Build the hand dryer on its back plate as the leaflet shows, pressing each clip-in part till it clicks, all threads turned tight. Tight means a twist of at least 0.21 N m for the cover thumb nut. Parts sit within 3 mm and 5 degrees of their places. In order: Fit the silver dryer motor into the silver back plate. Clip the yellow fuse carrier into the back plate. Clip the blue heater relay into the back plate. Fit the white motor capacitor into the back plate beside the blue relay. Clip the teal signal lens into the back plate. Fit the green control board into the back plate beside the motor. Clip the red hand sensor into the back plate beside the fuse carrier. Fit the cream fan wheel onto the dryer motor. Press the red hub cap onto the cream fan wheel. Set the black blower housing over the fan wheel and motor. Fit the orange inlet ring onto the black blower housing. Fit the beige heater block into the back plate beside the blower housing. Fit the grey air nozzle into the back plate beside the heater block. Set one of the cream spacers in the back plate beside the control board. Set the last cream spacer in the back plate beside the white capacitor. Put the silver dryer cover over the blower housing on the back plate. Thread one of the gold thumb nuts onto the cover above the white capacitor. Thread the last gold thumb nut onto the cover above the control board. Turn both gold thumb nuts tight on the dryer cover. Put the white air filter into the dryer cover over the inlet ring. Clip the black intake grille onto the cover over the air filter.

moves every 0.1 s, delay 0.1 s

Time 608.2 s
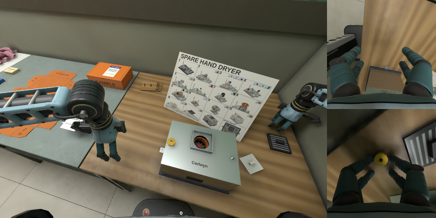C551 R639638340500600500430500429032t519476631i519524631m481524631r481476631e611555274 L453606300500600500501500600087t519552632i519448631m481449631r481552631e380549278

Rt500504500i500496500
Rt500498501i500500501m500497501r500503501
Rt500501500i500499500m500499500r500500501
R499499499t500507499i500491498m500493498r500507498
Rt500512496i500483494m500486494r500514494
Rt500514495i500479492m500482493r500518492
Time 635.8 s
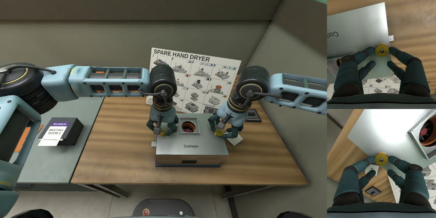C551 R550607314500600500437500578026t518479632i519522631m481521631r481479631e612542270 L495607316500600500405500531027t519522631i519479631m481479631r481521631e420547304

R503500489500572500500t500520493i500475489m500476489r500525489e504498492 L508500492500572500500t500499500i500501500m500501500r500499500
R501500487500575500500t500535482i500456470m500457470r500543470 L507500490500574500500t500483494i500525489m500523490r500477490
R498500488500575500500t500542470i500448451m500452453r500548453 L504500488500575500500t500467483i500544470m500542471r500458471
R495499488500576499500t500538474i500450456m500465467r500535467 L502500487500576500500t500459472i500553450m500547454r500453454
R493499489500575499500t500535477i500452461m500468472r500532471 L500499487500576500500t500462474i500552452m500537463r500463463
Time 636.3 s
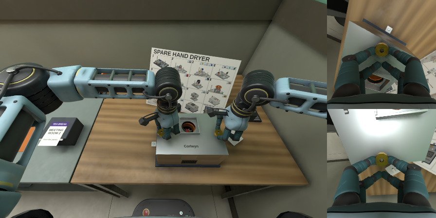C551 R551607310500600500530500595020t518483630i519519631m481505625r481496625e614542267 L498607313500600500473499596021t519519630i519481631m481495626r481505626e422548305

R491499491500576499500t501534479i500452463m500468474r500531473e498496504 L497499487500575500500t500461474i500552451m500537463r500463463
R490499492500575500500m500469474 L495499488500575500500i500553450
R489499494501576500500i500453463 L493499489500575500500i500553449m500538462
R488499496500576500500 L491499490500575500500
R487499499500576500500 L489499493500575500500e491498498
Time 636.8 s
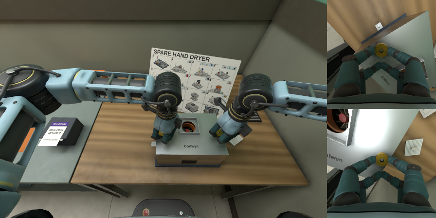C551 R548607307500600500597500523020t519483630i519519631m481505625r481496625e613541269 L497607308500600500569500572020t519518629i519481631m481496625r481504625e420549304

R488499501500575500500t499533480i500453464r500531474 L488499495500575500500e488498497
R488499503501575500500 L487499497500576500500e489498497
R489499505501575500500 L487499500500576500500e489500497
R491499507501576500500 L488499503500575500500e489499496
R492499508500576500500e493496509 L489499505500575500500
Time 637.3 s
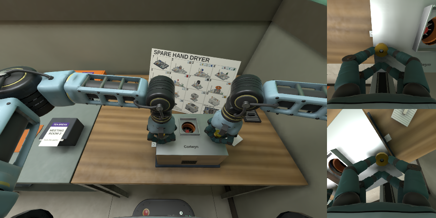C551 R544608308500600500570500428020t519483630i519519631m481505625r481496625e610541274 L492608307499600500597501477020t519518629i519481631m481496625r481504625e416549303

R495499509500576500500 L490499507500575499500
R497499510500575500500 L492499509500576499500
R499499510501575500500 L494499510500575499500
R501499510501576500500e497497503 L497499511500575500500
R503499509501576500500e499497501 L499499511500575500500
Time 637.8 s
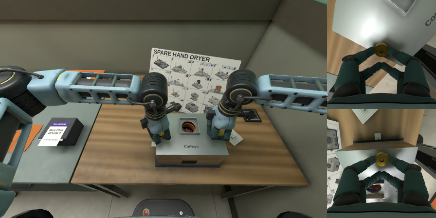C551 R543607312500600499474500403020t519483630i519519631m481505625r481496625e608539276 L489607310500600501531501405020t518518629i519481631m481496625r481504625e413548302

R505499508501576500500e499496500 L502499511500576500500
R507499506501575500500 L504499511500576500500
R508499504500575500500 L506499510499576500500
R509499502500576500500 L509499508499575500500
R509499501500572500500t500534480i500453463 L510499506499571500500
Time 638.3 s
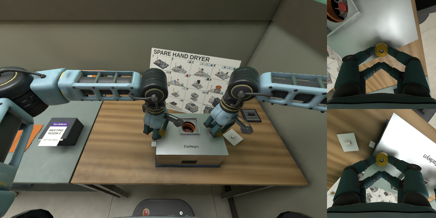C551 R546607315500600500404500473020t519482630i519519631m481505625r481496625e609539274 L489607315500600501434500425020t518518630i519482631m481496625r481504625e415549303

R506499500501553500500 L508499503500552500500
R503499499501531500500 L505499501500530500500
hold
hold
hold
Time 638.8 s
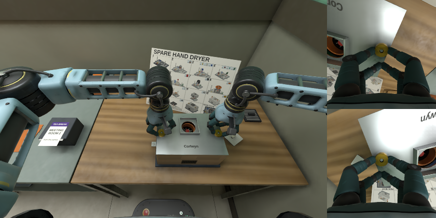C551 R548607315500600500404500529020t519482630i519519630m481505625r481496625e611540273 L492607316500600501404500472020t519518630i519482631m481496625r481504625e417549303

hold
R497498501500496500500t500519492i500471486m500482489r500518489 L500498499499495499500t500478490i500535480m500523484r500477484
R496498502500488500500t500499500i500499500m500499500r500499500e495494505 L499498498499488499500t499500500i500499500m500499500r500499500
R493498502500469500500t500498500i500502500m500502500r500498500 L496498496499469499500t500502500i500498500m500498500r500502500
R490499502500449500500t500497500i500505500m500504500r500496500 L493499494499449500500t500503500i500496500m500496500r500504500
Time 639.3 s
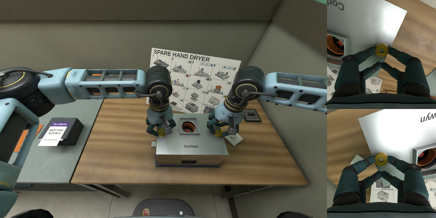C551 R548607316500600500402500519024t519479631i519520631m481507626r481493626e610539274 L492607316500600500407500462025t518521630i519480631m481493626r481506626e416549303

R488499499500434500500t500495500i500507500m500510502r500490502 L492499492499434500500t501505500i500495500m500490502r500511502
R488499496500428500500t500495500m500513503r500487503 L492500491500427501500t501506500i500495500m500487503r500514503
R489499494500426500500t500495500i500503500m500513504r500486504e494499507 L493499489500425501500t501506501m500487504r500514504e494496499
R490499492500425500500t500499500m500510503r500490503 L495499488500425501500t500500501m500490503r500510503
R492499490500425500500t500501500m500507502r500493502 L498499487500425500500m500493502r500506502
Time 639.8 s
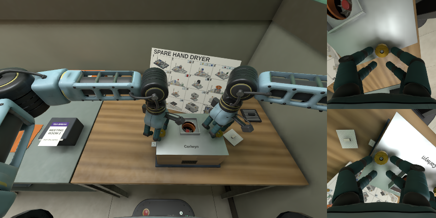C551 R544607315500600500428500431037t519473631i519526631m481521630r481479630e608538276 L489607313500600500477500403037t519528631i519475631m481479630r481521630e413549302

R494499488500425500500 L500500487500425500500r500504501
R496500487500425500500e501502499 L503500488500424500500
R499500487500425500500e503500496 L505500489500424500500
R501500488500424500500r500499500 L508499490500424500500
R503499488500424500500 L509499491500425500500
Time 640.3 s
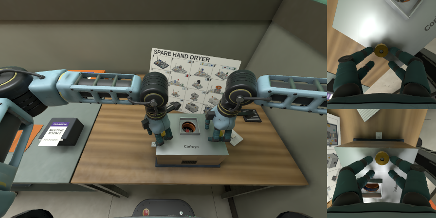C551 R542607311500600500522500403035t519474631i519526631m481525631r481475631e609539275 L490607308500600500572500431035t519525631i519474631m481475631r481525631e414548302

R506499489500424500500 L510499493500425500500
R508499490500425500500 L511500496500425500500
R509499492500425500500e508503489 L511500499500425501500e512497503
R510500494499425500500e508502489 L511500501500425501500e512496504
R511500497499425500500e507503490 L510499504500425500500
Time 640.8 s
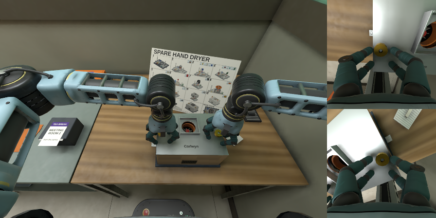C551 R545607307500600500595500469035t519474631i519526631m481525631r481475631e612541271 L495607307500600500597500526035t519525631i519474631m481475631r481525631e418548304

R511500499500425500500e505503491 L509499505500424500500
R510499502500425500500e504503493 L507499507500424500500
R510499504500424500500e505502493 L505500509500425500500
R509499506500424500500e501502497 L503500510500425500500
R507499508500424500500e502502498 L501500511500425500500
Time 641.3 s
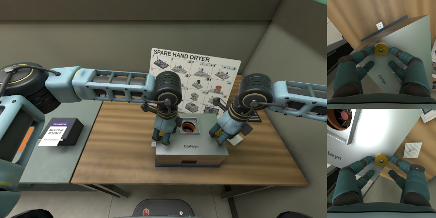C551 R550607308500600500575500566035t519474631i519526631m481525631r481475631e614542268 L498607311500600500527500596035t519525631i519474631m481475631r481525631e422547304

R505500509500425500500e500501501 L499500511500425500500
R503499510500425500500e499500503 L496499510500425500500
R500500511500425500500e496499507 L494499509500425501500
R498499511500424500500e494498509 L492499508500425501500
R495499510500424500500 L490499507500425500500
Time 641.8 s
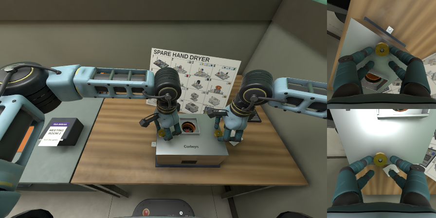C551 R551607313500600500481500598035t519474631i519526631m481525631r481475631e613542269 L497607315500600500431500573035t519525631i519474631m481475631r481525631e421547304

R494499509500428500500 L489500505500428500500
R494499506500448500500 L491500503500447500500
R496500503500470500500
hold
R499499499
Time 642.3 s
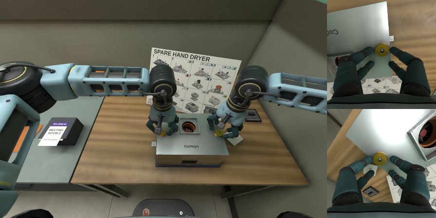C551 R550607315500600499425500566035t519474631i519526631m481525631r481475631e612542272 L494607316500600500401500515035t519525631i519474631m481475631r481525631e419546304

hold
hold
R501499498501504500500t500510500i500490500m500496500r500504500 L499500498500504500500t500495500i500505500m500504500r500496500
R502500496501512500500 L500500498501511500500
R504500493501531500500t500499500i500496500r500504500 L503500496501530500500t500495500i500505500m500504500r500496500
R504500491501550500500m500496500r500504500e504500493 L506500495501550500500t500499500i500505500m500504500r500496500
